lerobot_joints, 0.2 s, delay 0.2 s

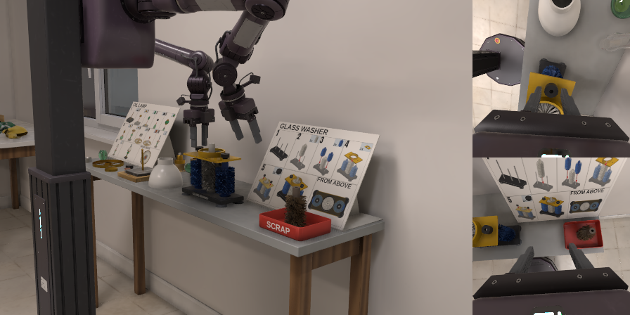R joints 89 72 -121 137 -50 -44 -40, 367 -230 996, 43 0 -90, 1 -100 0, 71. L joints 73 33 -98 94 -73 -15 67, 444 127 925, 0 0 -100, 99 13 0, 39. Torso joints 872. Base. Camera -641 -1403 1221, 62 76 -18, 77 -63 1
{"right_j1.pos": 89.0, "right_j2.pos": 71.9, "right_j3.pos": -120.9, "right_j4.pos": 137.2, "right_j5.pos": -49.8, "right_j6.pos": -44.3, "right_j7.pos": -39.8, "right_grip.pos": 65, "left_j1.pos": 73.0, "left_j2.pos": 33.3, "left_j3.pos": -98.4, "left_j4.pos": 93.5, "left_j5.pos": -72.8, "left_j6.pos": -15.3, "left_j7.pos": 66.6, "left_grip.pos": 35, "t1.pos": 872.4, "forward.pos": 0.0, "left.pos": 0.0, "turn_left.pos": 0.0}

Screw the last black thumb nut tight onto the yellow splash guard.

{"right_j1.pos": 89.0, "right_j2.pos": 71.9, "right_j3.pos": -121.0, "right_j4.pos": 137.2, "right_j5.pos": -49.8, "right_j6.pos": -44.3, "right_j7.pos": -39.8, "right_grip.pos": 65, "left_j1.pos": 71.1, "left_j2.pos": 32.6, "left_j3.pos": -98.4, "left_j4.pos": 91.5, "left_j5.pos": -71.5, "left_j6.pos": -16.2, "left_j7.pos": 92.9, "left_grip.pos": 35, "t1.pos": 872.4, "forward.pos": 0.0, "left.pos": 0.0, "turn_left.pos": 0.0}
